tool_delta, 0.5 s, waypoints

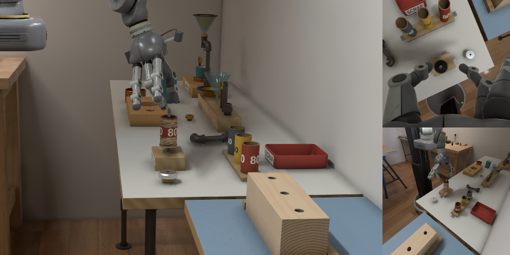R -51 324 1634, 39 91 -15, -33 -1 -94, 62, tips 0 -44 176, 30 124 157, 0 42 178, -30 125 157. Camera 1330, 1 24 97, 100 -3 0

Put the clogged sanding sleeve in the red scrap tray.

R473485547504506496501t500500500i500501500r500500500
